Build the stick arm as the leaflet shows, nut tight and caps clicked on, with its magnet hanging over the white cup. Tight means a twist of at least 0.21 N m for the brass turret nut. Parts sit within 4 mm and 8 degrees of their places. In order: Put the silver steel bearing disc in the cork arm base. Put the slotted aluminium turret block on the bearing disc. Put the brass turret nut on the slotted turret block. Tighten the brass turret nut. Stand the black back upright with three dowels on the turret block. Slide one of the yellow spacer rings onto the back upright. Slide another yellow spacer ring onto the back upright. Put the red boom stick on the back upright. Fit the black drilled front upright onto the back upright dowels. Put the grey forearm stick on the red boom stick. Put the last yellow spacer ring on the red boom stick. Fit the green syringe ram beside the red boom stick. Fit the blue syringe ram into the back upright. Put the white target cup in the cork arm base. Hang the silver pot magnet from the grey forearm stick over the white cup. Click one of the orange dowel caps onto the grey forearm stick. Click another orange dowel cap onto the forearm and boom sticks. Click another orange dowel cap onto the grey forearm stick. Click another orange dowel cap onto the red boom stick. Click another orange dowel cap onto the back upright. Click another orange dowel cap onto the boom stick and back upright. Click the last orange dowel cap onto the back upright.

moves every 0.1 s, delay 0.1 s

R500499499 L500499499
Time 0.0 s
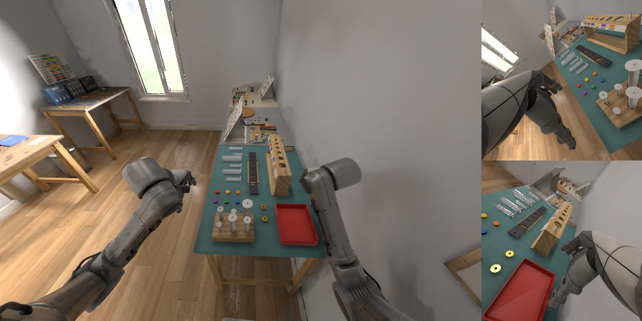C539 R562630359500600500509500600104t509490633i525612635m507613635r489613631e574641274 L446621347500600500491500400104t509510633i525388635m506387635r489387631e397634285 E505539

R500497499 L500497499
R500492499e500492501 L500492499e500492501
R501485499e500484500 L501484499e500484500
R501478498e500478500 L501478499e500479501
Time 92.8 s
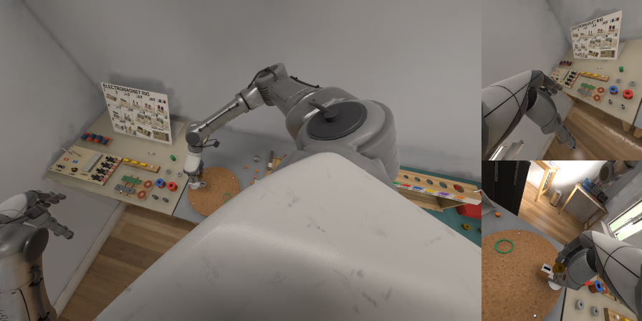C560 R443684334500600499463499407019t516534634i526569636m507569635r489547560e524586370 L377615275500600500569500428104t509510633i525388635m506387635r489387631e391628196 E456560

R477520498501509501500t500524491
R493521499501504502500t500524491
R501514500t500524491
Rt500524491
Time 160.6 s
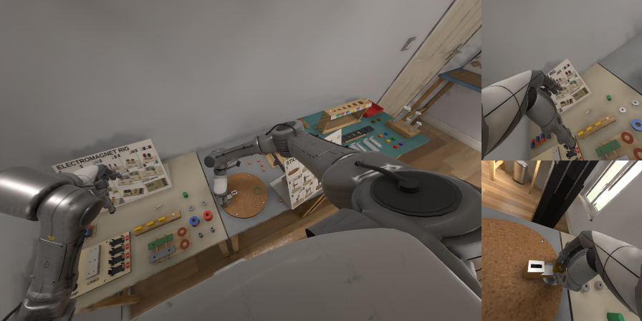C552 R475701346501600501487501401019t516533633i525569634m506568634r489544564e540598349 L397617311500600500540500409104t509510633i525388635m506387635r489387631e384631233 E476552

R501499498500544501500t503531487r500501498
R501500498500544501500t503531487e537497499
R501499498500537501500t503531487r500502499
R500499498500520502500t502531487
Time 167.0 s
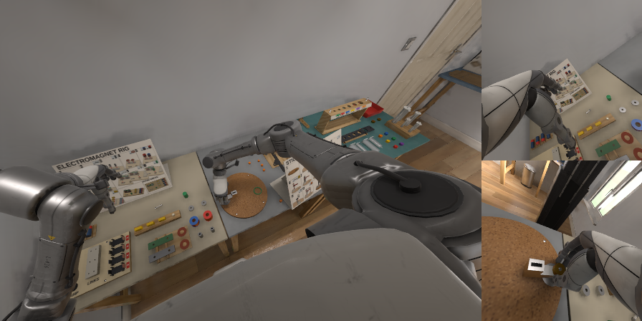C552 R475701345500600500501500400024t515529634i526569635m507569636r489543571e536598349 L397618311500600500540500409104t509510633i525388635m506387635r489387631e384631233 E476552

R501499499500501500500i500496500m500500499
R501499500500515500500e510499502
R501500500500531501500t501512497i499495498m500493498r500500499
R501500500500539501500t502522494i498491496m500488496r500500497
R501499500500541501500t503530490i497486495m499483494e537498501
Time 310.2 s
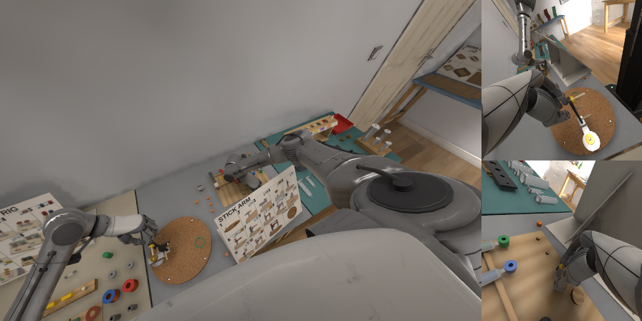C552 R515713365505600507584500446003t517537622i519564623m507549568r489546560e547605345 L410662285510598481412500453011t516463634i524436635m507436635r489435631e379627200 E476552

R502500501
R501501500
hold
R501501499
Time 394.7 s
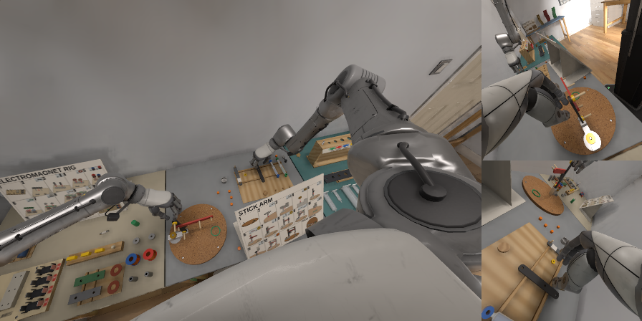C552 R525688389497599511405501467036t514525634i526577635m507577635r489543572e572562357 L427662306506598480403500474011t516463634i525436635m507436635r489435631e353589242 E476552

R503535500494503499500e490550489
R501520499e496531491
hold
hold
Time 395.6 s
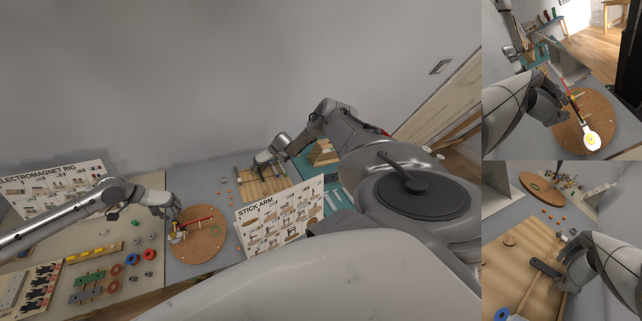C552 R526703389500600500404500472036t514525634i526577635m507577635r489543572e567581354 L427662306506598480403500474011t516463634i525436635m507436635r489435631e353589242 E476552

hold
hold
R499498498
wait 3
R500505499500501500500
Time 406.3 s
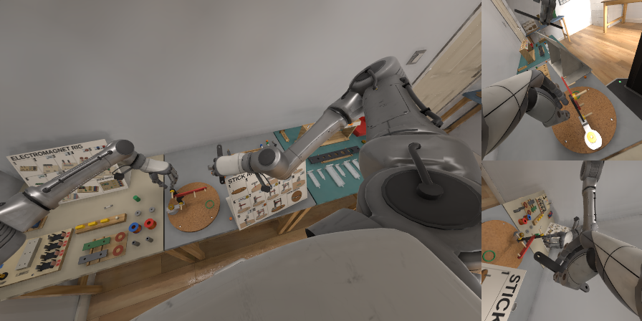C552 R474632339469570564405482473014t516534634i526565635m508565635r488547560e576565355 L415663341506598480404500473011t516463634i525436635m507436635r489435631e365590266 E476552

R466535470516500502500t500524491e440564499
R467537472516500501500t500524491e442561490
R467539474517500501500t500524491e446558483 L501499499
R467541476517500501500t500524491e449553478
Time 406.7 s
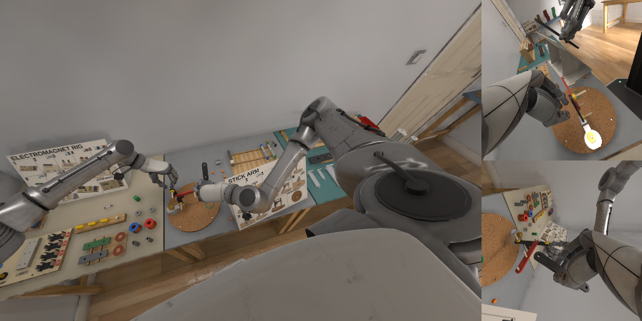C552 R461644329467555577406486470014t516534634i526565635m508565635r488547560e558585354 L415662341506598480404500473011t516463634i525436635m507436635r489435631e365590266 E476552

R467541478516500500500t500524491e453547474
R467542479516500500500t500524491e456544470
R468542480516500500500t500524491e459540466
R468542482516500500500t500524491e460536463
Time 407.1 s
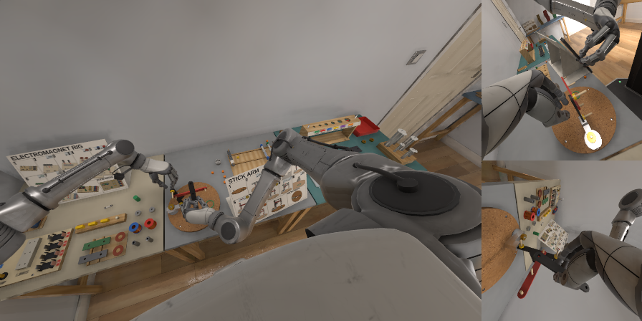C552 R446661321468534588406492468014t516534634i526565635m508565635r488547560e537607343 L415662341506598480404500473011t516463634i525436635m507436635r489435631e365590267 E476552

R466542485517500500500t500524491e468537458
R466540491517500500500t500524491e479538454
R470535501516500500500t500524491e485532457
R477526510512499500500t500524491
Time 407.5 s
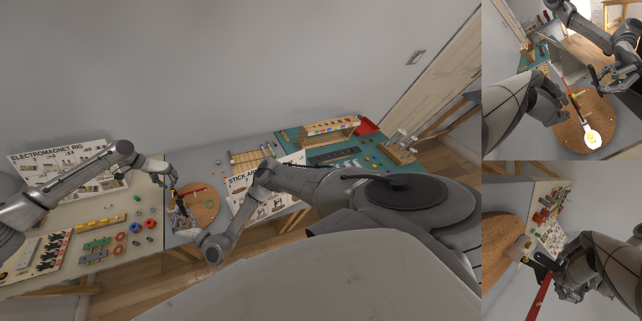C552 R432677316469510594405500468014t516534634i526565635m508565635r488547560e524623325 L415662341506598480404500473011t516463634i525436635m507436635r489435631e366590267 E476552

R487513518506499500500t500524491
R494503517t500524491
R499500509t500524491
Rt500524491
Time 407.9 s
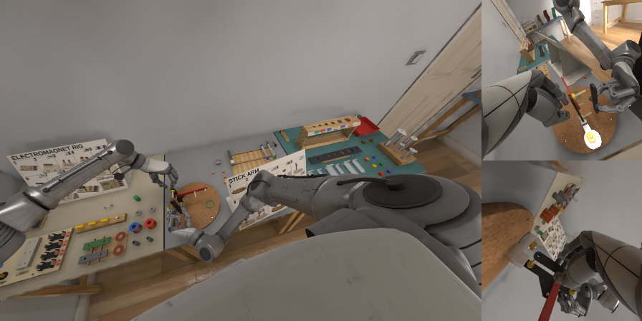C552 R425683322468498595405503469014t516534634i526565635m508565635r488547560e520627319 L415662341506598480404500473011t516463634i525436635m507436635r489435631e366590267 E476552

Rt500524491
Rt500524491
Rt500524491
Rt500524491
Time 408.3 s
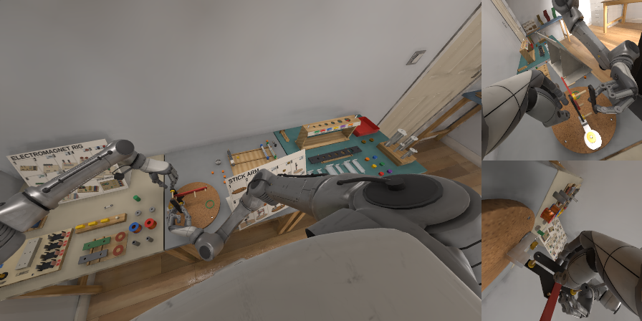C552 R424683322468499595405503468014t516534634i526565635m508565635r488547560e520627319 L415662341506598480404500473011t516463634i525436635m507436635r489435631e365590267 E476552

Rt500524491
Rt500524491m498486493
Rt500524491
Rt500524491
R503499500t500524492 L503499500
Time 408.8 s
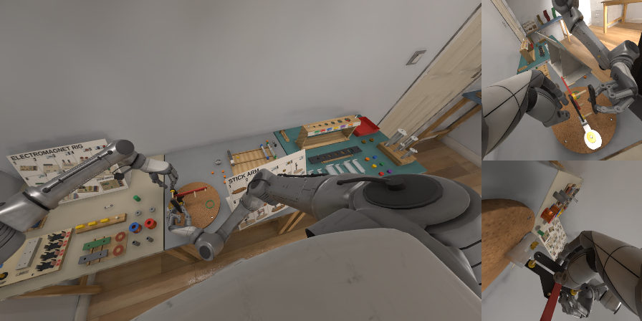C552 R425683322468499595405503468014t516534634i526565635m507564635r488547560e520627319 L415662341506598480404500473011t516463634i525436635m507436635r489435631e365590267 E476552

Rt500524492
Rt500524492
R501499500t500524491
Rt500524491m500487494
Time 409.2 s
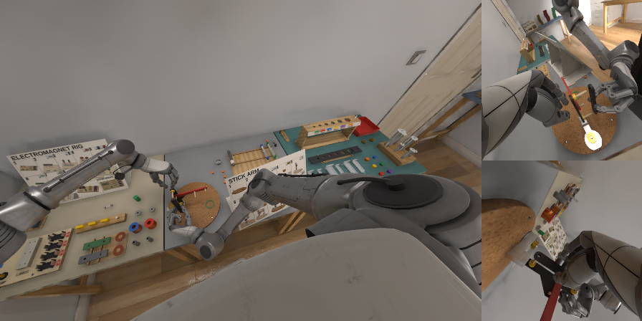C552 R425683322468499595405503468014t516534634i526565635m506564635r488547560e520627319 L416662341506598480404500473011t516463634i525436635m507436635r489435631e366590267 E476552

Rt500524491
R500499502499500499500t500524491m499487494 L502498497
R499499505498501499500t500524491 L504498495
R500499505t500524491
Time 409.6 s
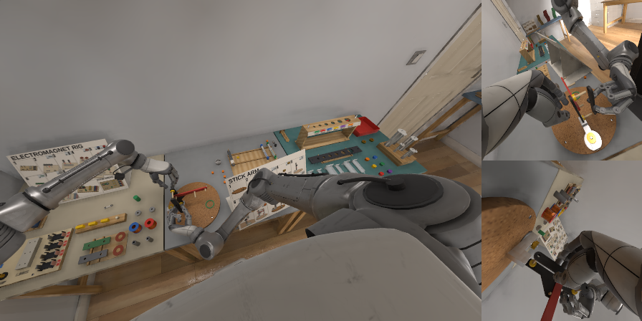C552 R425683323468500595405504468014t516534634i526565635m507564635r488547560e520626320 L416662341506598480404500473011t516463634i525436635m507436635r489435631e365590267 E476552

Rt500524492
R501499501t500524492 L501499499
Rt500524491
R500499500t500524491
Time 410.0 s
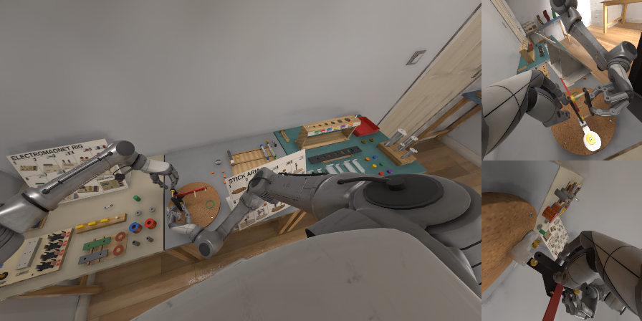C552 R424684325469501595405503469015t516534634i526565635m506564635r488547560e521626320 L416662340506598480404500473011t516463634i525436635m507436635r489435631e365590266 E476552

R500499500t500524491
Rt499524491
Rt499524491
R501498501t499524491
Rt499524491
Rt499524491
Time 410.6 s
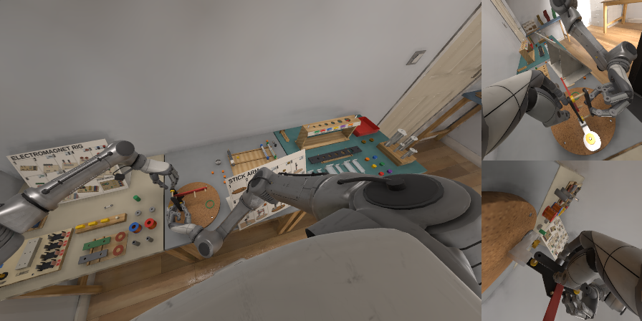C552 R424683325469501595405503469014t516534634i526565635m506564635r488547560e520626320 L416662340506598480404500473010t516463634i525436635m507436635r489435631e365590266 E476552

R502499501t499524491
Rt499524491
R501500501t499524491 Li500499500
Rt499524491
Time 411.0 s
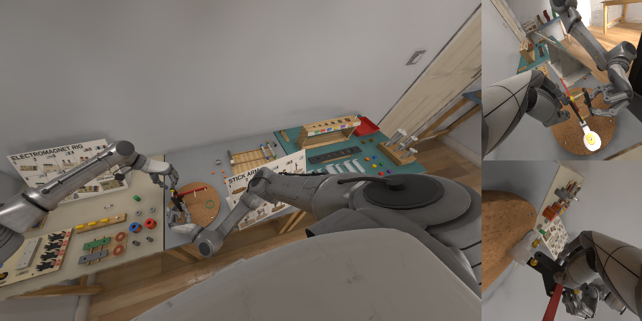C552 R424683325469501595405503469014t516534634i526565635m506564635r488547560e521626320 L416662340506598480404500473011t516463634i525436635m507436635r489435631e365590266 E476552

R500500502t499524491
Rt499524491 Li500499501
R500499502t498524491
R500499503t498524491
R500499504t498524491
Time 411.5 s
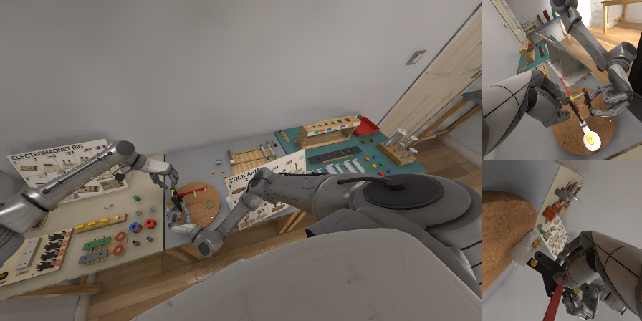C552 R424684325469501595405503469014t516534634i526565635m506564635r488547560e520626320 L416662341506598480404500473011t516463634i525436636m507436635r489435631e365590266 E476552

Rt498524491
R501499501t498524491
Rt498524491 Li500501499
Rt498524491
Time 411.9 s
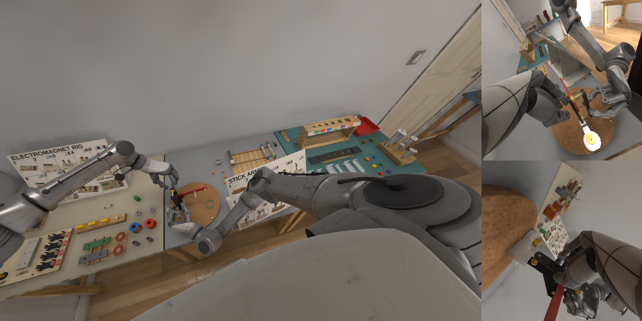C552 R424683326469501595405503469014t516534634i526565635m506564635r488547560e520626320 L416662340506598480404500473011t516463634i525435636m507436635r489435631e365590266 E476552

Rt498524491
Rt498524491
Rt498524491
Rt498524491
Rt497524491
R502499501499499500500t497524491
R501499502499498500500t497524491
R501499502t497523491
R500499503t497523491
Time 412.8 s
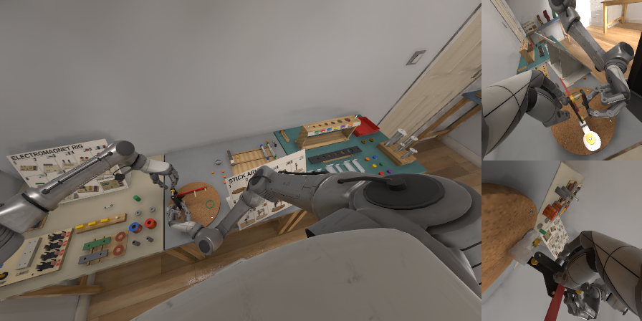C552 R424683327468502595405503468014t516534634i526565635m506564635r488547560e521625322 L416662340506598480404500473010t516463634i525436635m507436635r489435631e365590266 E476552

R500499503t497523491
R500499503t497524491
Rt497524492
R501499501t497524492
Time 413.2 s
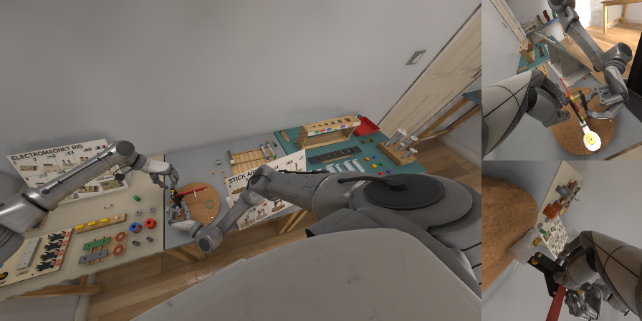C552 R423683328467502594406503467015t516534634i526565635m506564635r488547560e520625322 L416662340506598480404500473010t516463634i525436635m507436635r489435631e365590266 E476552

R501499501t497523492
R501499501t497524491
R501499501t497524491
Rt496524491
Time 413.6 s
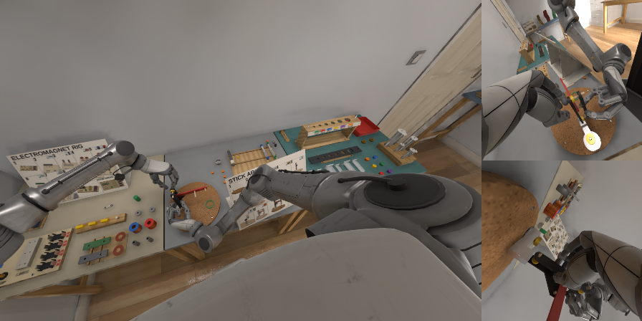C552 R423683329467502594406503467015t516534634i526565635m506564635r488547560e520624322 L416662340506598480404500473010t516463634i525436635m507436635r489435631e365590266 E476552

R501499501t496524491
R501499501t496524491
R501499502t496523491
R500499502t496523491
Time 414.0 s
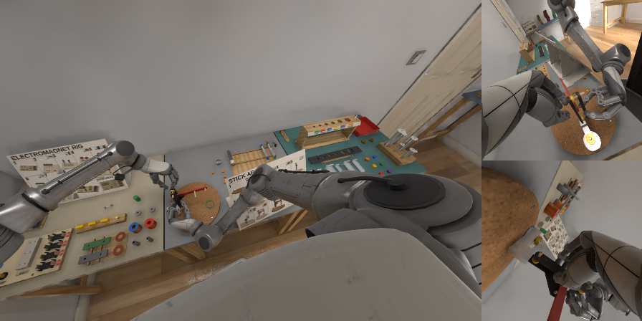C552 R423683329467502594406503467014t516534634i526565635m506564635r488547560e520624322 L416662340506598480404500473010t516463634i525436635m507436635r489435631e365590266 E476552

R500499502t496523492
R501499501t496523492
R501499501t496523492
Rt496523492
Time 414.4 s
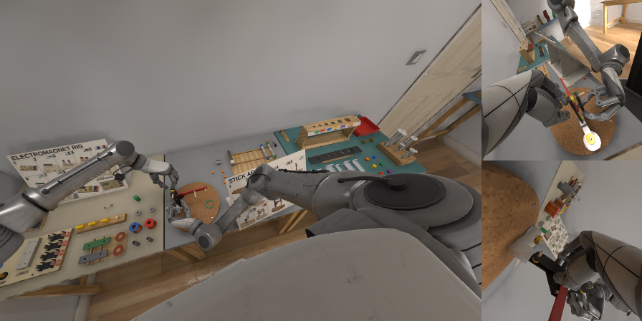C552 R422683330467502594406503467015t516534634i526565635m506564635r488547560e520624322 L416662340506598480404500473010t516463634i525436635m507436635r489435631e365590266 E476552

Rt496524492
Rt496524492m500488495
Rt496524492
Rt495524491
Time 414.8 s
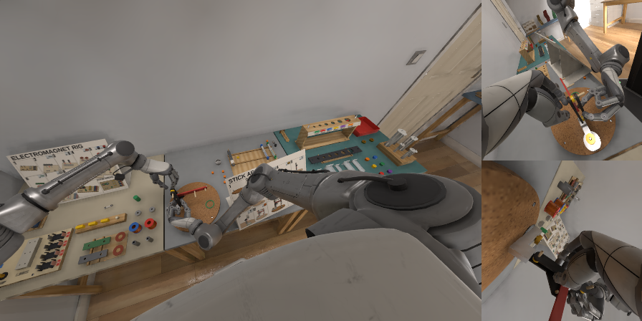C552 R422683330467502594406503467015t516534634i526565635m506564635r488547560e520624323 L416662340506598480404500473010t516463634i525436635m507436635r489435631e365590266 E476552

Rt495523491
R501499500499499500500t495523491
R501499501t495523492i498489496m500487494
R501499502500499500500t495523492
R500499503t495523492
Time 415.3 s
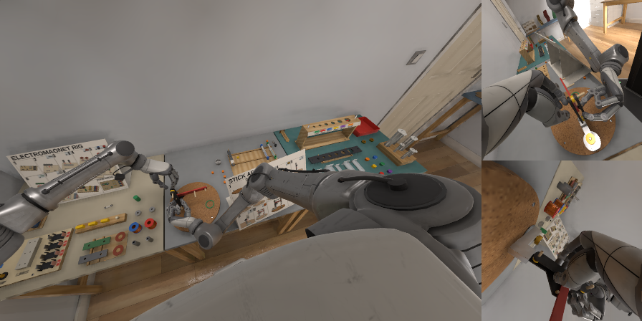C552 R422683331466503594406503466015t516534634i526565635m507564635r488547560e520623323 L416662340506598480404500473010t516463634i525436635m507436635r489435631e365590266 E476552

Rt495523491
R500499502t495524491m498488494
Rt495524491
R501499501t495524491
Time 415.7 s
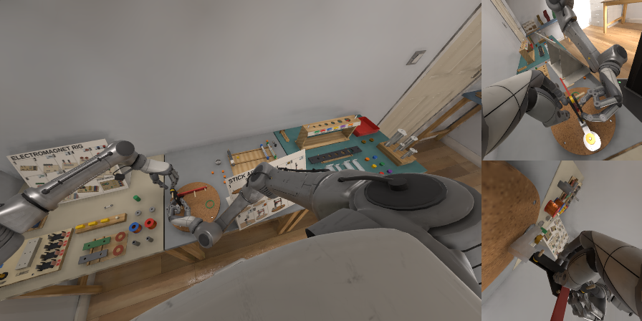C552 R422683332466502594406503466015t516534634i526565635m507564635r488547560e520623324 L416662340506598480404500473010t516463634i525437635m507436635r489435631e365590266 E476552

Rt495524491
Rt495523491
Rt495523491
Rt495523491
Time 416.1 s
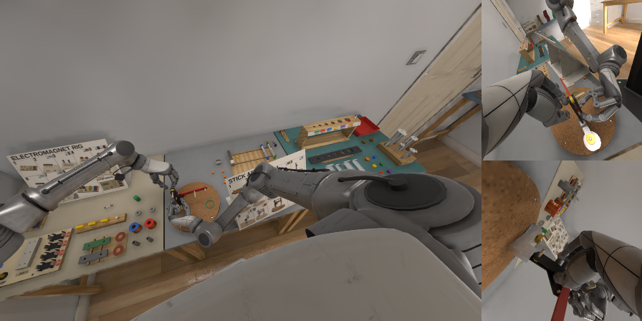C552 R422683332466502594406503466015t516534634i526565635m506564635r488547560e520623324 L416662340506598480404500473010t516463634i525436635m507436635r489435631e365590266 E476552

Rt495524492
Rt495523492
Rt496519494i499492497m500490496
Rt498507498i500497499m500496499
Rt500500499i500501500m500501500
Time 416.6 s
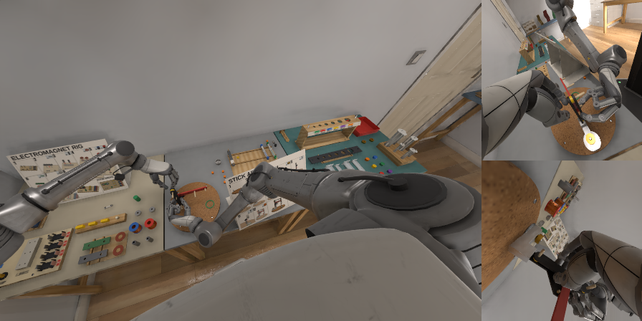C552 R422683332466502594406503466015t516534634i526565635m506564635r488547560e520623324 L416662340506598480404500473010t516463634i525436635m507436635r489435631e365590266 E476552

Rt500499500
Ri500501500
Rt500499500i500501500m500501500
Rt500498500i500503500m500503500
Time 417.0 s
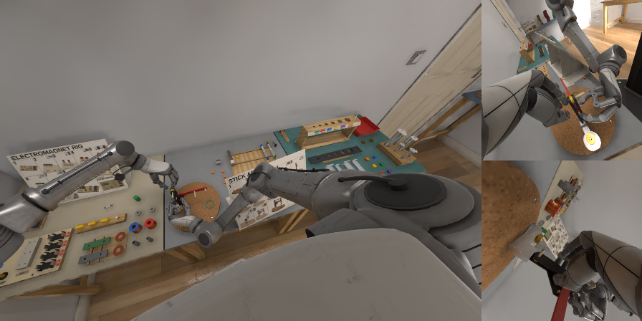C552 R422683332466502594406503466018t515532634i526567635m506566635r488547560e520623324 L416662340506598480404500473010t516463634i525436635m507436635r489435631e365590266 E476552

Rt499494500i500507500m500509500r500499503
Rt499492500i500507500r501497506
Rt499492500r501497507
Rr501498507
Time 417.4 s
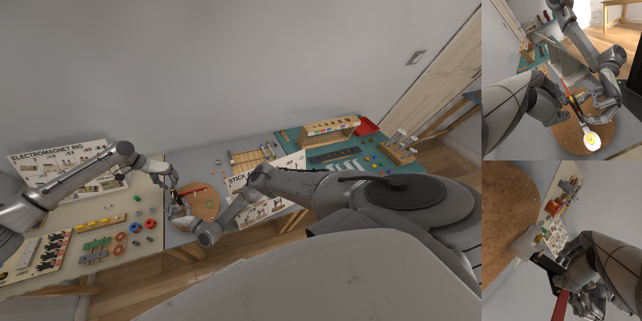C552 R422683332466503594406503466029t515527634i526573635m506573635r489546563e520623324 L416662340506598480404500473010t516463634i525436635m507436635r489435631e365590266 E476552

R502499497t499496501r500499505
R504499492
R505499487t500501501r500500502e499502497 L501499502
R506499483t501505500r500500501e499503496 L500499504
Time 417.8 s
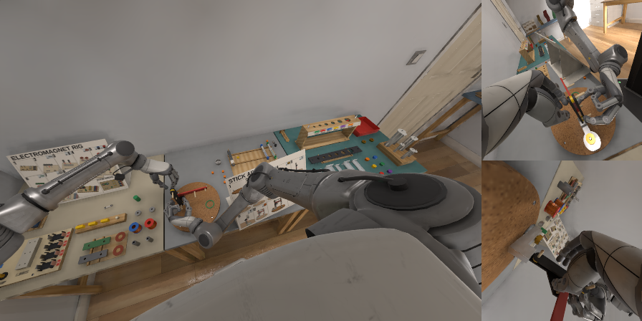C552 R422683330466503594406503466037t514521634i526574635m506575635r489543570e520623323 L416662340506598480404500473010t516463634i525436635m507436635r489435631e365590266 E476552

R507499480e500505494
R508499478
R505499484
hold
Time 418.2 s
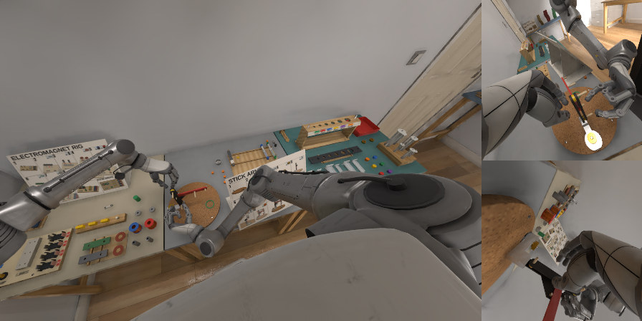C552 R425683322466503594406503466033t514526634i526574635m506575635r489543571e521625321 L416662341506598480404500473010t516463634i525436635m507436635r489435631e366590267 E476552

hold
hold
hold
hold
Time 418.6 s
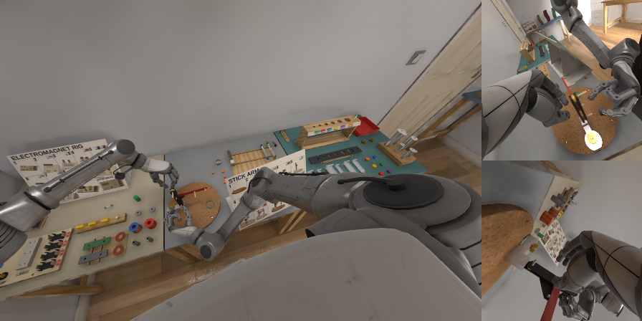C552 R425683321466503594406503466033t514526634i526574635m506575635r489543571e521626320 L416662342506598480404500473010t516463634i525436635m507436635r489435631e366590267 E476552

R508496486498500500500
R516491476494500499500
R526481485490501497500e523493518
R533470501486501496500e531482532
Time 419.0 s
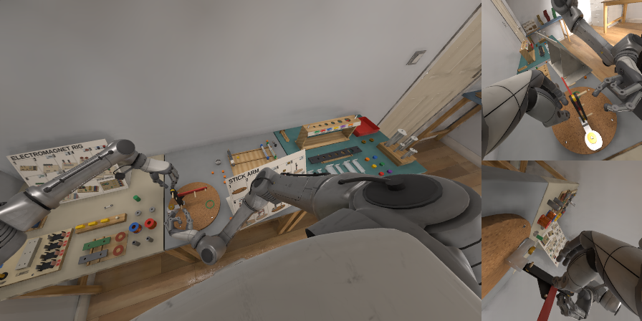C552 R428682316466507594406502466033t515526634i526574635m506575635r489543571e524627321 L416662341506598480404500473010t516463634i525436635m507436635r489435631e366590267 E476552

R533464514484501496500e536473539
R529462522484502496500e535468538
R523460527484502496500e531463536
R518461530485503495500e528459535
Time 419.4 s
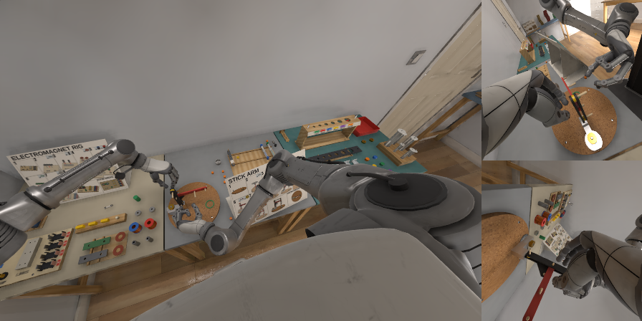C552 R442667321469534589406501467033t515526634i526574635m506575635r489543571e541612339 L416662342506598480404500473010t516463634i525436635m507436635r489435631e365590267 E476552

R515463533485502495500e526455533
R515465536485502495500e528450531
R519469538485501495500
R522475540486500495500
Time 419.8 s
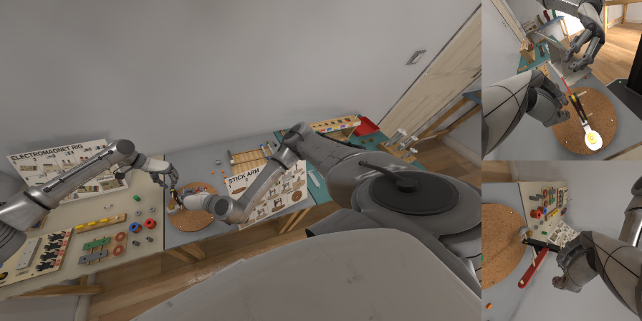C552 R449653335475555579405501469033t515526634i526574635m506575635r489543571e554592352 L416662341506598480404500473010t516463634i525436635m507436635r489435631e366590267 E476552

R523480538486499496500
R520483533486499497500e531453510
R512489520491500498500
R504496506497500499500
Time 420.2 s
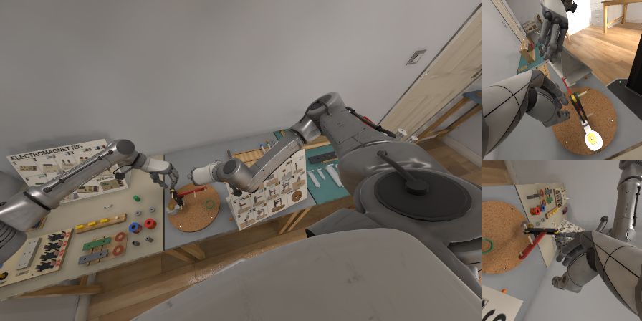C552 R457647349477570567405500468033t515526634i526574635m506575635r489543571e565576356 L416662341506598480404500473010t516463634i525436635m507436635r489435631e365590267 E476552

hold
hold
hold
hold
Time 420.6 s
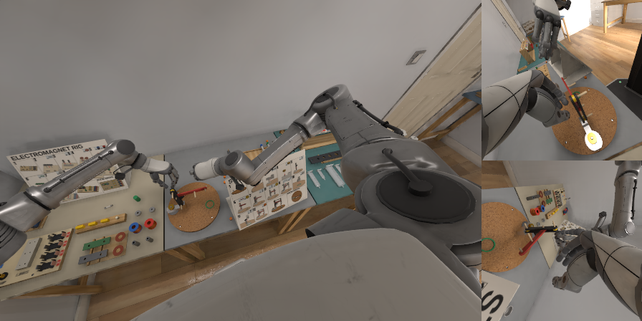C552 R458646350478572565405500468033t515526634i526574635m506575635r489543571e567574356 L416662341506598480404500473010t516463634i525436635m507436635r489435631e366590267 E476552

B502500500
R501499499 B510498500
B520497500
B530495500
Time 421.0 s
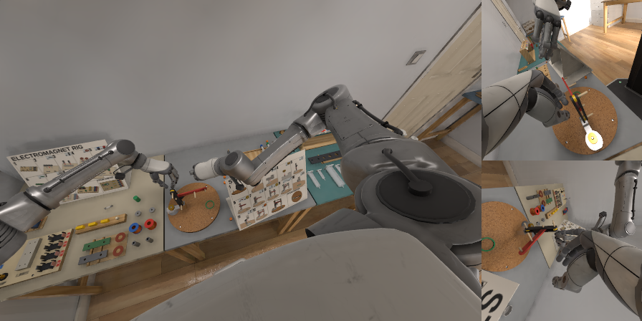C552 R458645351478572566405500468033t515526634i526574635m506575635r489543571e566574358 L416662342506598480404500473010t516463634i525436635m507436635r489435631e365590268 E476552

B538494500
B543493501
B544494501
B543494500
